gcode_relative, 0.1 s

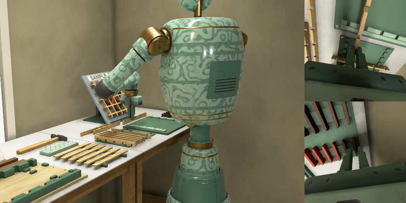R 484 -292 46, 4 -8 -100, 47 -88 9, 16. L 355 188 69, 0 1 -100, -87 -50 -1, 6. Base. Camera -1448 1177 569, 83 -52 -20, -53 -85 0

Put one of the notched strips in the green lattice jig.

T2 G91 G1 X-5.4 Y-22.0 Z0.2 A-0.1 B0.1 C-0.2 S0.0
